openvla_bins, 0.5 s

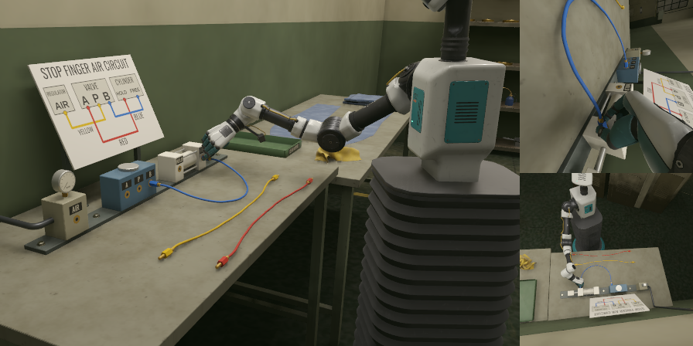R -191 -59 1738, -64 61 47, -37 30 -88, 1, tips 20 35 123, 16 59 125, 7 45 62, -10 42 56, -22 41 51. Base. Camera 557, 3 -95 -31

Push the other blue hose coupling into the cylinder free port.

135 130 123 128 128 128 0 128 128 128 128 128 128 128 128 128 128 128 128 128 128 128 129 128 128
